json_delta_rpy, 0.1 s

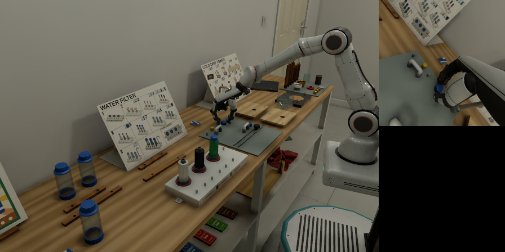R 708 -88 817, 0 -1 -100, 99 15 0, 38, tips 21 37 177, 34 96 178, 9 96 178, -14 57 94, -30 55 84. Base. Camera 296 1364 1517, 35 -83 -44, -92 -39 0

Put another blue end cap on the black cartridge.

{"arm": {"position": {"x": -0.4, "y": -0.3, "z": -0.8}}}
